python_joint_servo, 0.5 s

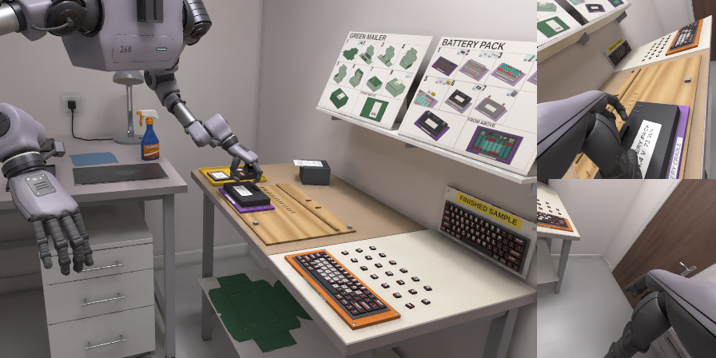R joints -31 73 116 36 -39 43, 419 -479 215, 0 0 -100, 100 0 0, 96, tips 15 -12 123, 26 105 124, 5 106 125, -16 106 122, -40 102 103. L joints -56 16 117 -31 -26 63, 185 350 73, 12 -2 -99, -93 -35 -10, 31, tips 16 -15 109, 24 -79 113, 5 -43 74, -11 -40 67, -27 -38 60. Torso joints 636. Base. Camera 1080 -854 593, -53 79 -32, 82 57 6
right.servo_j([-0.537, 1.275, 2.027, 0.622, -0.672, 0.742])
right.gripper.move(0.096)
right.move_thumb(0.015, -0.012, 0.123)
right.move_index(0.026, 0.105, 0.124)
right.move_middle(0.005, 0.106, 0.125)
right.move_ring(-0.016, 0.106, 0.122)
right.move_little(-0.040, 0.102, 0.103)
left.servo_j([-0.983, 0.285, 2.041, -0.550, -0.449, 1.097])
left.gripper.move(0.031)
left.move_thumb(0.016, -0.015, 0.109)
left.move_index(0.024, -0.079, 0.113)
left.move_middle(0.005, -0.043, 0.074)
left.move_ring(-0.011, -0.040, 0.067)
left.move_little(-0.027, -0.038, 0.060)
torso.move(0.636)
base.move(0.000, 0.000, 0.000)

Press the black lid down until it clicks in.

right.servo_j([-0.539, 1.278, 2.026, 0.620, -0.670, 0.746])
left.servo_j([-0.989, 0.452, 2.091, -0.065, -0.419, 0.496])
left.move_thumb(0.016, -0.015, 0.108)
left.move_index(0.024, -0.078, 0.111)
left.move_ring(-0.011, -0.040, 0.066)
